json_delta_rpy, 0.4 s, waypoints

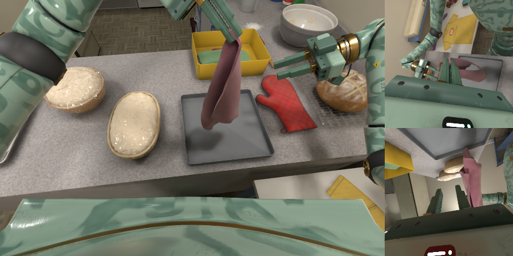R 470 -243 237, 4 89 -45, -100 3 -2, 31. L 380 -66 392, -44 -67 -60, -12 70 -70, 3. Base. Head 0 60. Camera 105 0 548, 50 0 -87, 0 -100 0

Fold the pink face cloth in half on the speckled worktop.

{"right": {"position": {"x": -4.4, "y": 4.6, "z": -3.0}, "rotation": {"roll": 2.4, "pitch": 1.1, "yaw": 0.4}}, "left": {"position": {"x": -4.6, "y": 4.8, "z": 3.6}, "rotation": {"roll": -4.9, "pitch": 2.9, "yaw": 3.4}, "grip": 0.01}, "base": {"forward": 0.0, "left": -0.2, "turn_left": 0.0}}
